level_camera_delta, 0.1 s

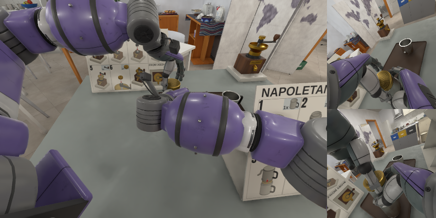R 32 295 397, -20 53 82, 97 0 24, 54, tips 15 11 125, 24 80 125, 6 80 125, -10 42 56. L 32 246 399, 0 100 0, -60 1 -80, 76, tips 15 -1 124, 24 -92 125, 6 -92 125, -10 -40 66. Base. Head 37 43. Camera 414, 0 69 73, 100 0 0

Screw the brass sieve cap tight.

R500500500500500500485t503538491i498480497m500481495r500500500 L499500500499497500499t500500500i499500500m500500500r500500500 B500500500
